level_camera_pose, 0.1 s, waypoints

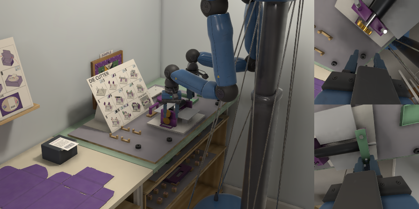R 192 861 2135, -1 100 0, 51 0 86, 21. L 79 877 1917, 0 100 0, 100 0 -2, 46. Base. Camera 1001, 0 39 92, 100 -1 0
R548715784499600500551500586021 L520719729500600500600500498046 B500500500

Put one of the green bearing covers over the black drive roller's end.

R548717784499600500551501586000
